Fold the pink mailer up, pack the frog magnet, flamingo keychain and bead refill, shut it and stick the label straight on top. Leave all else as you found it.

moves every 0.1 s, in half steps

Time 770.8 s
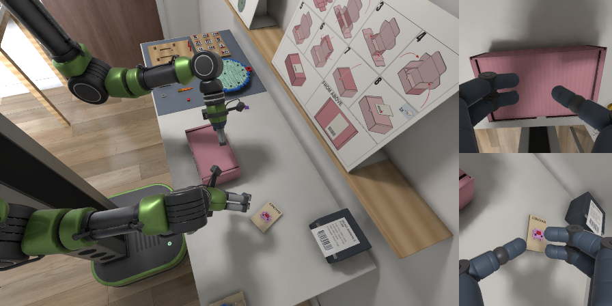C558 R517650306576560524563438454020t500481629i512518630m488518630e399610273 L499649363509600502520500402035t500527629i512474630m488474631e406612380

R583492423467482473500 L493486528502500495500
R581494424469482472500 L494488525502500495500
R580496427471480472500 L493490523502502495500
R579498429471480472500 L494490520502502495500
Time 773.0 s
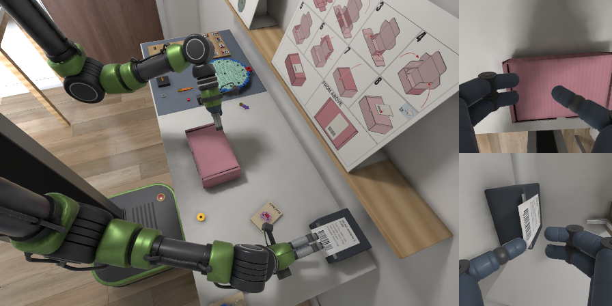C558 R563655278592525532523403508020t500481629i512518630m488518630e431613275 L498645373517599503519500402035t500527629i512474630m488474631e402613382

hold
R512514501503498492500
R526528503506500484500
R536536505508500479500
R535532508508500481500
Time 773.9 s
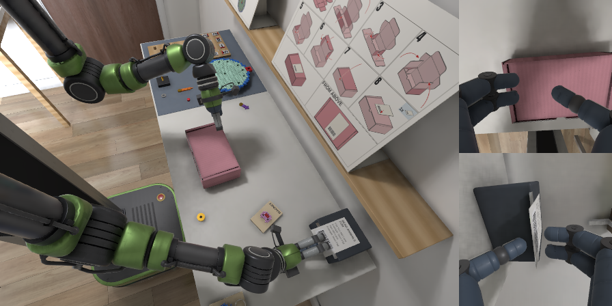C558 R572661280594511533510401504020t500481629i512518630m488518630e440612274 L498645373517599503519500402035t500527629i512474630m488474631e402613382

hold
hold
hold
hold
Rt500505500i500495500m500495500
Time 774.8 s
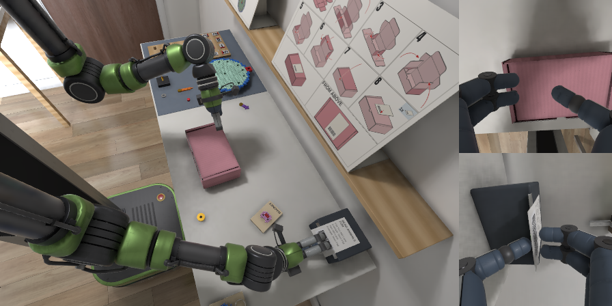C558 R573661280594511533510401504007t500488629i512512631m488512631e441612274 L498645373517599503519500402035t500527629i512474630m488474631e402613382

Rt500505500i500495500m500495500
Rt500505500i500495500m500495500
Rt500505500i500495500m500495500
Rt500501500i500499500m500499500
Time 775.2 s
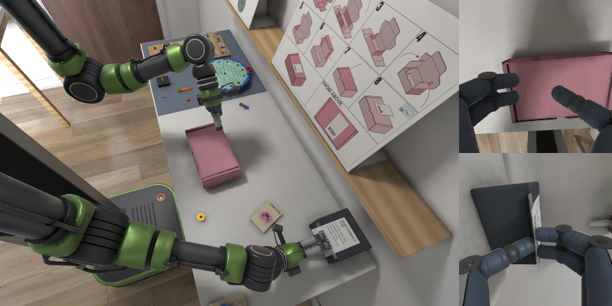C558 R573661280594511533510401504000t500492630i512508631m488507631e441612274 L498645373517599503519500402035t500527629i512474630m488474631e402613382

Rt500501499
Ri500500499
hold
R496496500
R495492498
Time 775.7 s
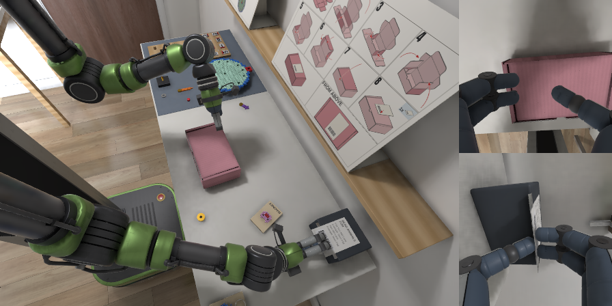C558 R573661280594511533510401504000t500492630i512508631m488508631e441612274 L498645373517599503519500402035t500527629i512474630m488474631e402613382

R490486498i500499499m500499499
R485480496
R477470493
R469458490i500499500 L496498500
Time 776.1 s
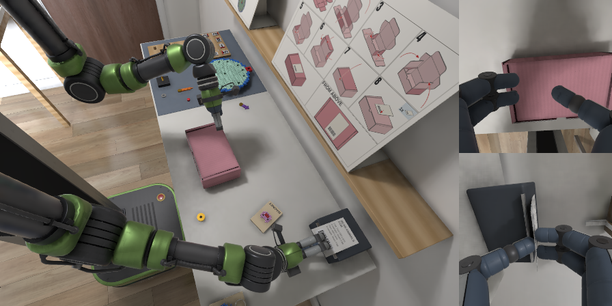C558 R571658280594511533511401504000t500492630i512507630m488507630e438612274 L498645373517599503519500402035t500527629i512474630m488474631e402613382

R464448488m500499500
R458440487
R461448487
R474466492
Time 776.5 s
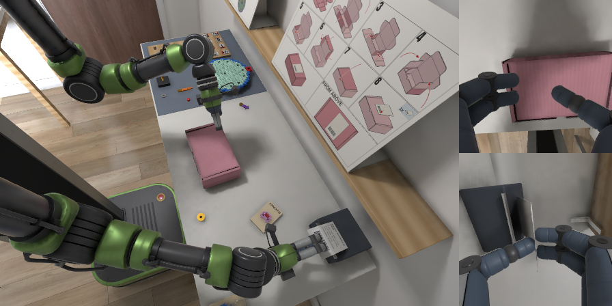C558 R565649277594511533511401504000t500492630i512507630m488507630e430613275 L498645373517599503519500402035t500527629i512474630m488474631e402613382

hold
R497496499501500497500
hold
hold
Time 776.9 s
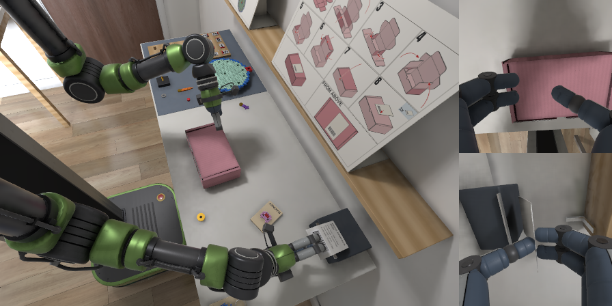C558 R564648277594511533510401503000t500492630i512507630m488507630e429613275 L498645373517599503519500402035t500527629i512474630m488474631e402613382

hold
R479490521
R456484543
R432480567500502500500
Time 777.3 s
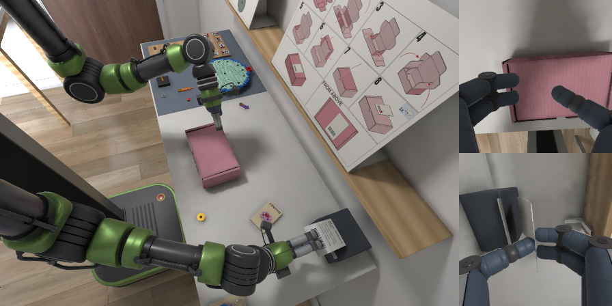C558 R561647280594510533510401503000t500492630i512507630m488507630e426613276 L498645373517599503519500402035t500527629i512474630m488474631e402613382

R417478581
R409480589
R408482590
R408486590
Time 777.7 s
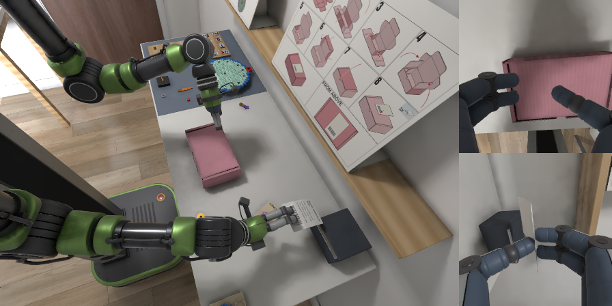C558 R547644294594511531510401503000t500492630i512507630m488507630e410612276 L498645373517599503519500402035t500527629i512474630m488474631e402613382

R408488590
R408490590
R407492588
R407494588
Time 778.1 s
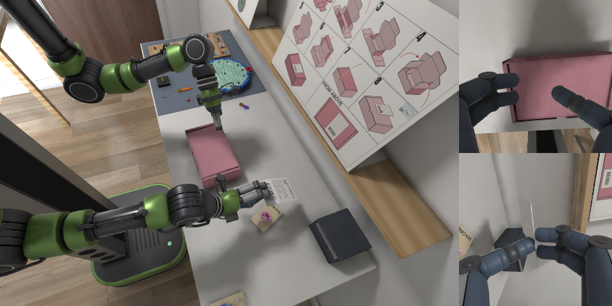C558 R531642310594511531510401504000t500492630i512507630m488507630e398609269 L498645373517599503519500402035t500527629i512474630m488474631e402613382

R407496588
R407500588500496500500
R404502587
R404504587501496502500
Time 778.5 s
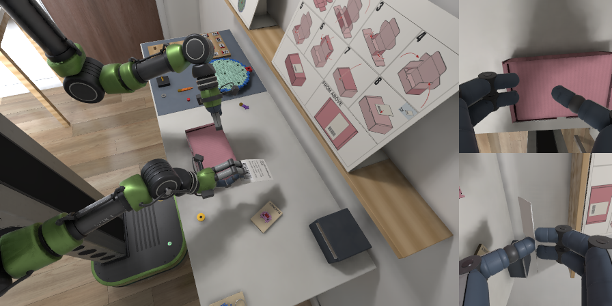C558 R515642326594511532510401504000t500492630i512507630m488507630e397607255 L498645373517599503519500402035t500527629i512474630m488474631e402613382

R403508586500496504500
R405514585498496505500
R407520584497496508500
R416532575494496516500
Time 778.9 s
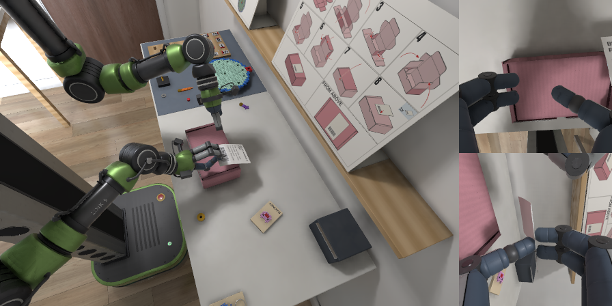C558 R498644341593514534513401505000t500492630i512507630m488507630e408608247 L498645373517599503519500402035t500527629i512474630m488474631e402613382

R429540565492498526500
R446544545488498535500
R461540530486500540500
R475534512484498541500
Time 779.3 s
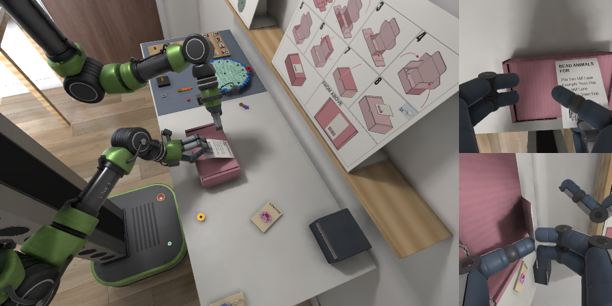C558 R488652350589532533530405511000t500492630i512507630m488507630e415610252 L498645373517599503519500402035t500527629i512474630m488474631e402613382

R482528504485500543500
R489524501485500543500
R491520500486500540500
R496512500489498527500
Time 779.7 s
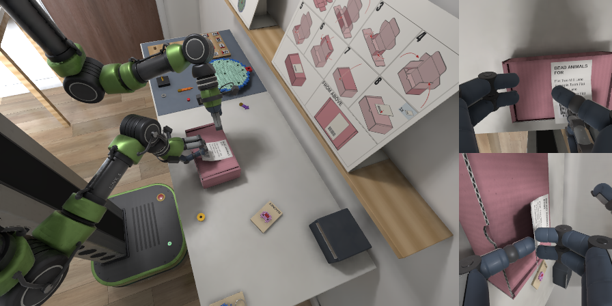C558 R486657350578556529553417519000t500492630i512507630m488507630e416612259 L498645373517598503519500402035t500527629i512474630m488474631e402613382

hold
R497500499498500505500
hold
hold
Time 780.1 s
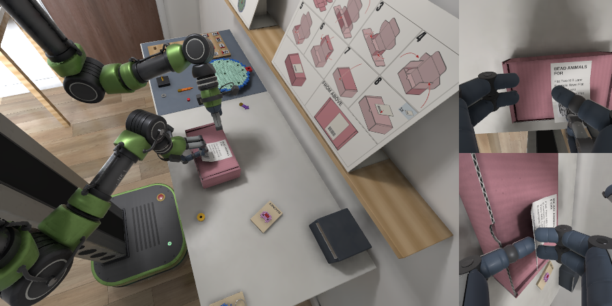C558 R485658350573562528558421522000t500492630i512507630m488507630e416612261 L498645373517599503519500402035t500527629i512474630m488474631e402613382

L503516479499494507500
L511534457498486514500
L518552434498478519500
L520558424497474521500
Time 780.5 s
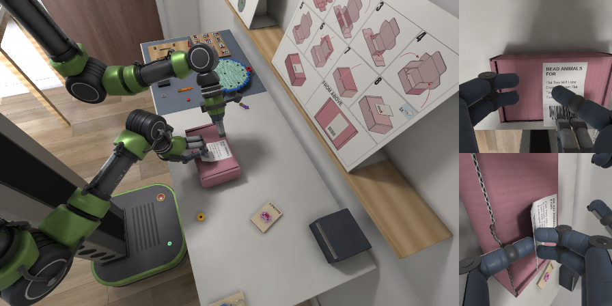C558 R485658350573562528558421522000t500492630i512507630m488507630e416612261 L499650368510599503526501403035t500527629i512474630m488474631e405612381

L514560431497480517500
L509556449498488510500
L503548470
L501538484500498500500
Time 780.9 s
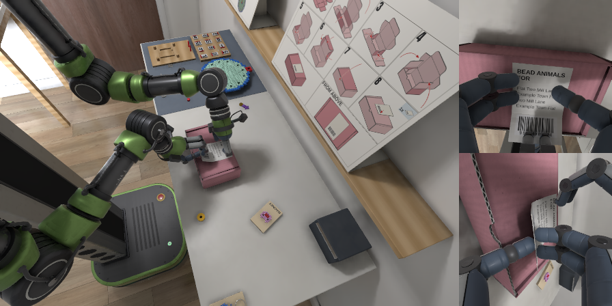C558 R485658350573562528558421522000t500492630i512507630m488507630e416612261 L501660358501600503535502406035t500527629i512474630m488474631e408611379

L499528494
L499522498
hold
hold
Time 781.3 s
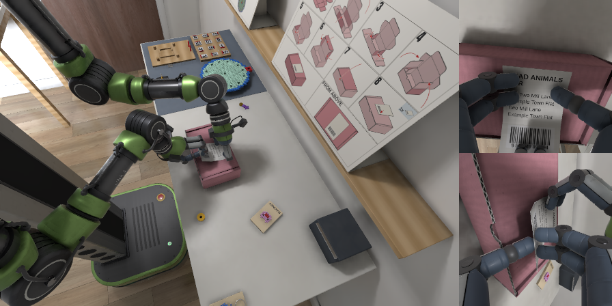C558 R485658350574562528558421522000t500492630i512507630m488507630e416612261 L502663357502600503535502406034t500525628i512474630m488474631e409611379

Lt500502502
Lt500503502
Lt500503503
Ri500499499m500499499 Lt500504503
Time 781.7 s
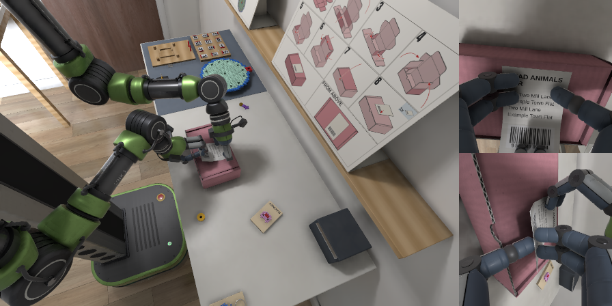C558 R485658350574562528558421522000t500492630i512507630m488507630e416612261 L502664357502600502535501406034t500525628i512474630m488474630e408611379

R500496500t500501500i500499500 Lm500499500
Rt500499500i500501500m500501500 Lt500504503
R498494501t500498500i500503500m500503500 Lt500505504
R497494499t500496500i500504500m500504500
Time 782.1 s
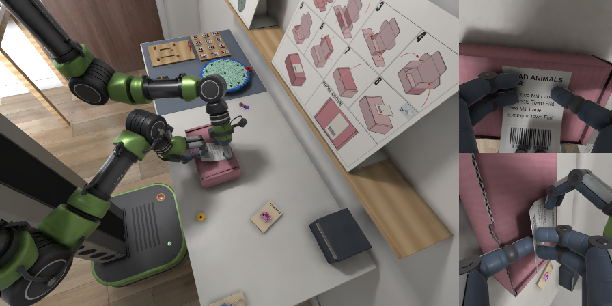C558 R485658350574562528558421522000t500491630i512508630m488508630e416612261 L502663357502600502535501406034t500525628i512474630m488474630e408611379

R495494498t500495500i500505500m500505500
Rt500490499i500508500m500509500 Lt500506504
R492496497t500490498i500507500
R489496496 Lt500507504
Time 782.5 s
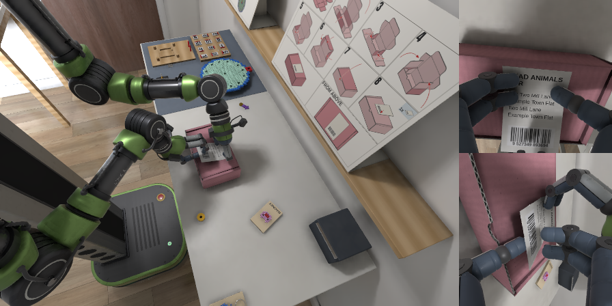C558 R485657350574562528558421522018t500480631i512515630m488516630e416612261 L502663357502600502535501406035t500526629i512474630m488474630e408611379

R484496494t500496497 L496510502
R484498494t500499497 Lt500507504
R487498495t500501498
R489498496t500502499 Lt500506504
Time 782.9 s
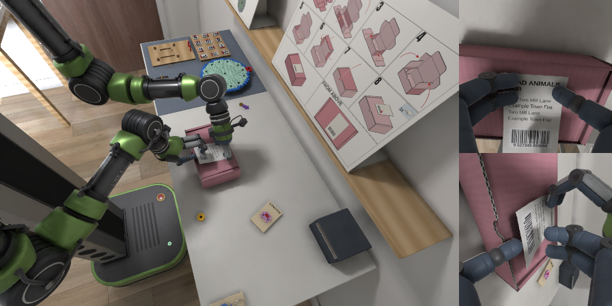C558 R483657349574562528558421522024t500477628i512518630m488518630e416612259 L502663357503600502535501406036t500527629i512474630m488474630e408611379

R490498498t500503501
R489500496
R487500495t500502501
R483500492
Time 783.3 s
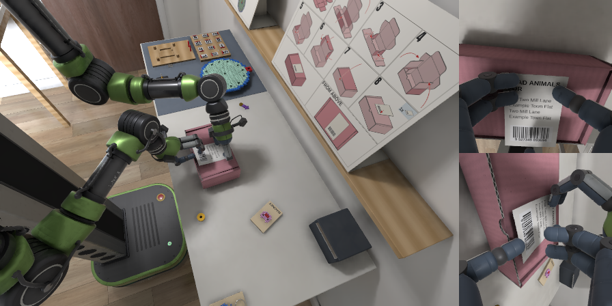C558 R481657349574562528558421522021t500480629i512518630m488518630e416611258 L502663357503600502535501406037t500528630i512474630m488474630e408611379

R476498491
R470496488 L496510502t500505503
R463490482 L494502501
R461484474 L488492497
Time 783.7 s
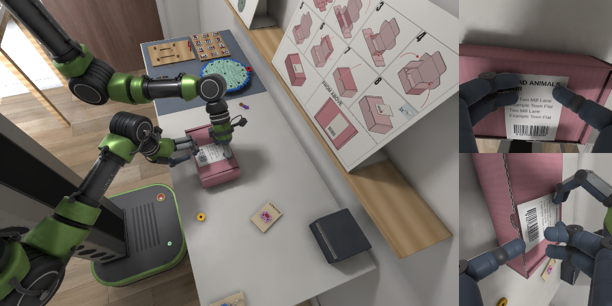C558 R476656347574562528558421522021t500480629i512518630m488518630e416610254 L502663357503600502535501406037t500528630i512474630m488474630e408611379

R462478461 L473488490t500504503
R466472447 L460490486
R476464431 L452496483t500498499
R488460419 L452506483t500496497
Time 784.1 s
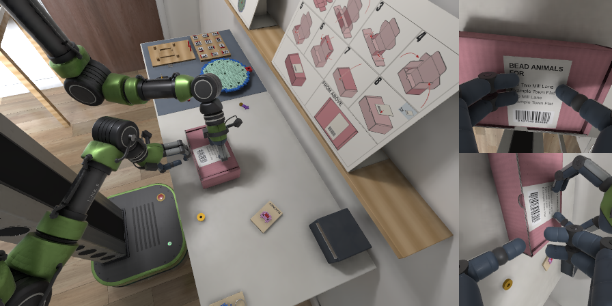C558 R471652338573562528558421522021t500480629i512518630m488518630e414607245 L496662355502600503535502406041t500532633i512474630m488474630e403612379

R504458410 L467514487t500496497
R514462407 L484516494t500497498
R521468413 L495514498
R520476426
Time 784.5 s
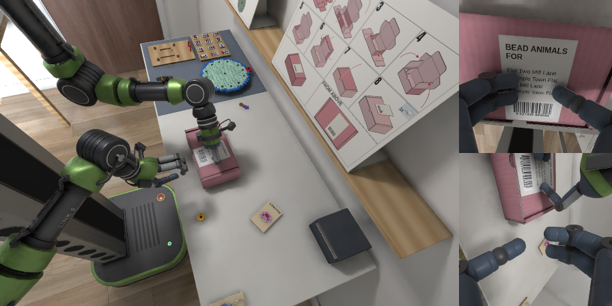C558 R472645322573562528558422522021t500480629i512518630m488518630e402601235 L493663353502600503535502406036t500527629i512474630m488474630e400613379

R515484453 L496500502
L493490503
L479486497
L466486489
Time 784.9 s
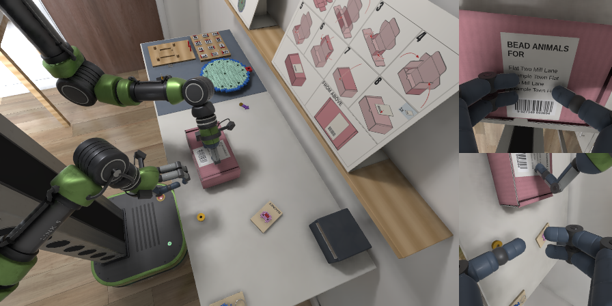C558 R474643317573562528558421522021t500480629i512518630m488518630e394598234 L491663353502600503535502406036t500527629i512474630m488474630e399613379

L455496484
L455506484
L468514489
L481516493
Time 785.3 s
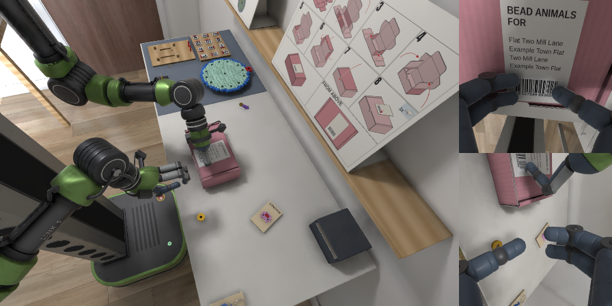C558 R474643316573562528558421522021t500480629i512518630m488518630e394598234 L484663350502600503535502406036t500527629i512474630m488474630e393613380

L495514498
hold
hold
hold
R500496496t500496500i500505500m500505500 L497494504t500506501i500495500m500496500
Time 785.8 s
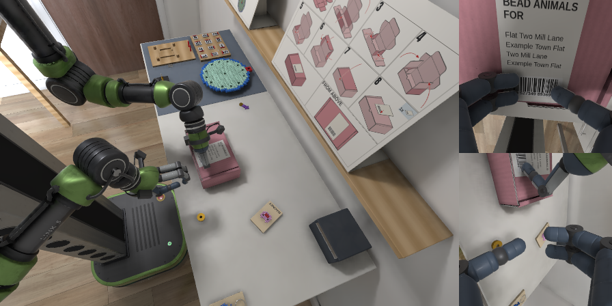C558 R474643316574562528558421522021t500480629i512518630m488518630e395598234 L484664350502600503535502406035t500526628i512474630m488474630e392613380

R503494492t500487500i500514500m500513500 L497478504t500517511i500487509m500488509
R503490488t500479511i500521511m500521511 L493454508t500524518i500481516m500482516
R503490488t500481515i500521515m500521515 L488434517t500520514i500486513m500486513
R503490488 L474424539t500509507
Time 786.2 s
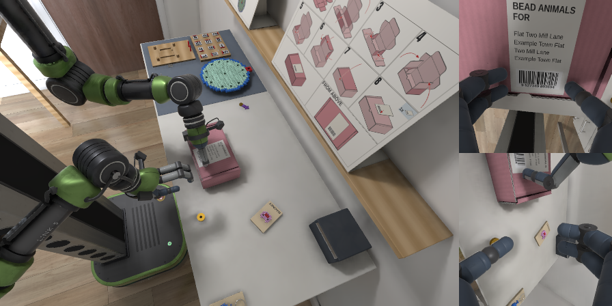C558 R475642315573562528558421522058t500462638i512537640m488537640e392598235 L483658351502600503535502406075t500548644i512456644m488457644e392613380

R503490488t500494506 L460422561i500496502m500495502
R505490487 L449428584t500499500
R503490488 L445436599t500499500i500497501m500497501
R503490488 L445448603
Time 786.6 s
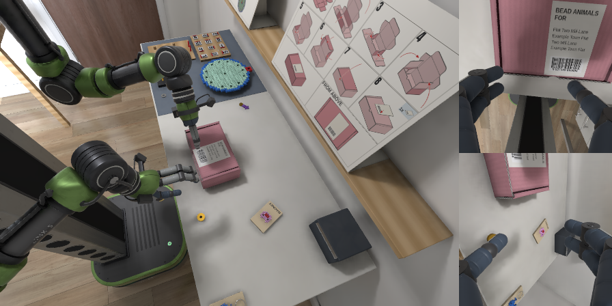C558 R476640312573562528558421522071t500456644i512543645m488544645e388597236 L476645364502600503535502406080t500550645i512453646m488452646e386613381

R503490488 L447458598
R505488487 L457470582
R505490487 L466480565
L480490538
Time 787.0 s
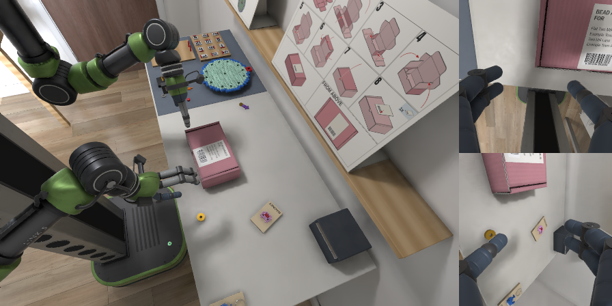C558 R477638310573562528558421522071t500456644i512543645m488544645e385596238 L468639379502600502535502406081t500549645i512452646m488452646e381613380

L491496518
R499498498
hold
hold
hold
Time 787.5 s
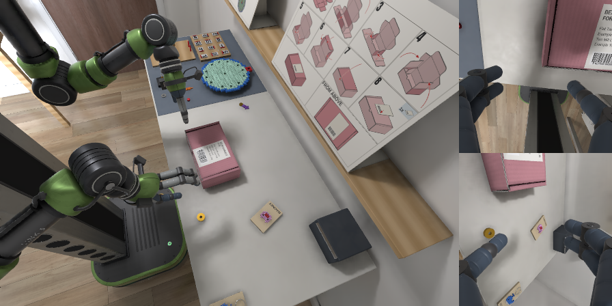C558 R477638310574562528558421522071t500456644i512543645m488544645e384596239 L467638381502600503535502406081t500549645i512452646m488452646e381613379

hold
hold
hold
L501500502
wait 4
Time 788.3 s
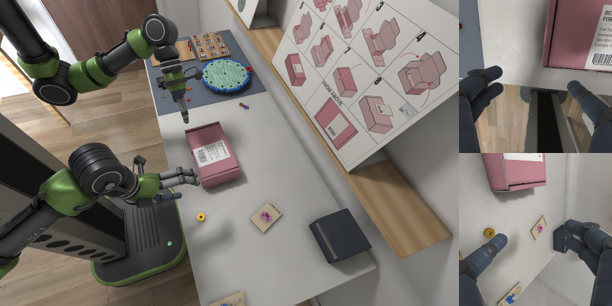C558 R477638310574562528558421522071t500456644i512543645m488544645e384596238 L467639381502600503535502406081t500549645i512452646m488452646e381613379

hold
hold
hold
hold
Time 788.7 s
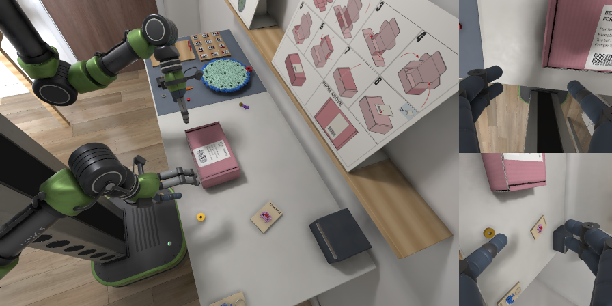C558 R477638310574562528558421522071t500456644i512543645m488544645e384596238 L467639381502600503535502406081t500549645i512452646m488452646e381613379

hold
hold
hold
hold
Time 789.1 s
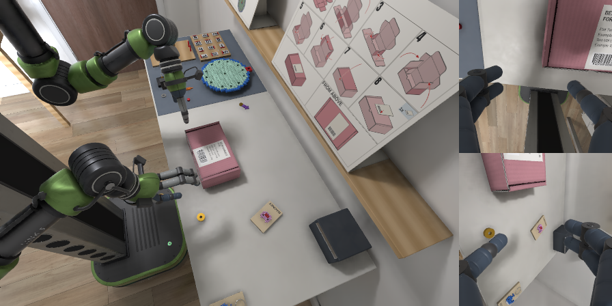C558 R477638310574562528558421522071t500456644i512543645m488544645e384596238 L467639381502600503535502406081t500549645i512452646m488452646e381613379

done
